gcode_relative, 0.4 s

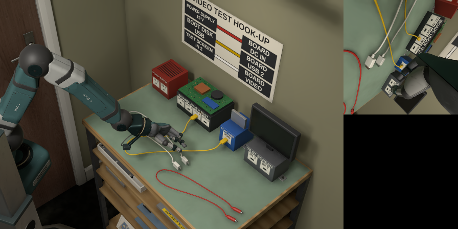R 294 -539 100, -22 -91 -37, 95 -11 -30, 11, tips 15 29 124, 15 65 125, 7 44 74. Base. Camera -802 -910 1382, 67 25 -70, 34 -94 0

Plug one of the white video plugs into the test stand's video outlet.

G91 G1 X-13.4 Y16.8 Z-36.6 A4.1 B-15.7 C-9.1 S10.4
